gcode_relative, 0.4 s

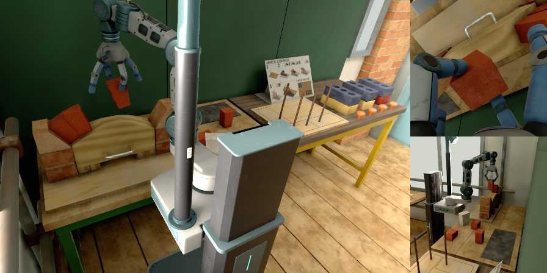R 436 207 366, 0 -1 -100, 97 25 0, 51, tips 0 -35 156, 98 0 156, 0 36 157, -98 0 156. Base. Camera -562 424 783, 71 -45 -55, -50 -86 7

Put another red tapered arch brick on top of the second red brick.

G91 G1 X4.9 Y85.0 Z-34.7 A-0.1 B0.1 C-0.2 S36.8
